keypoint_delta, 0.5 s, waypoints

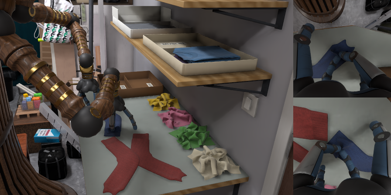R -156 726 1237, 0 100 0, -3 0 100, 0, tips 0 -18 174, 115 0 177, 0 0 172, -115 0 177. L -326 726 1481, 0 100 0, -83 0 56, 0, tips 0 -1 175, 116 0 177, 0 -20 176, -116 0 176. Camera 1552, 1 41 91, 100 -3 0

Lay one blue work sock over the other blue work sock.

R499504501t500503497i514500493m500500496r486500493 L498504500t500504497i514500493m500513492r487500493
